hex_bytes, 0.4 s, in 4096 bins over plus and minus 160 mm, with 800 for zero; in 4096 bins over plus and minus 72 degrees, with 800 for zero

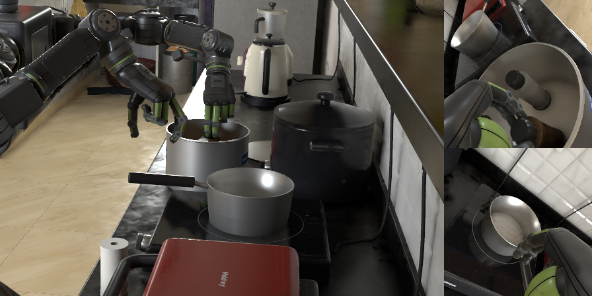R -113 408 1373, 0 100 0, 98 0 -19, 63, tips 15 8 124, 23 86 126, 6 86 125, -10 40 66, -21 39 59. L -4 510 1763, 1 100 2, -5 -2 100, 24, tips 15 -27 124, 23 -66 125, 6 -66 124, -10 -40 61, -21 -40 55. Base. Camera 635, 1 30 95, 100 -4 0

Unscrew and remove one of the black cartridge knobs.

8008008008008008005618008008008008008008008008008008008008008008007F8805802800807458E788007A17D480181D7F380881C7F48017F47D97FA7EE7DD800800800
